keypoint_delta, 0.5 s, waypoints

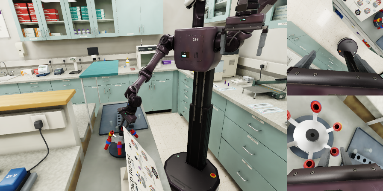R -166 562 895, -45 89 8, -62 -38 69, 30. L 353 76 600, 0 100 0, -72 0 70, 110. Base. Camera 684, -2 36 93, 100 5 0

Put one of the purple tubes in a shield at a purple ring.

R508474593502496476515512481 L501500501499499500499499500 B500500500
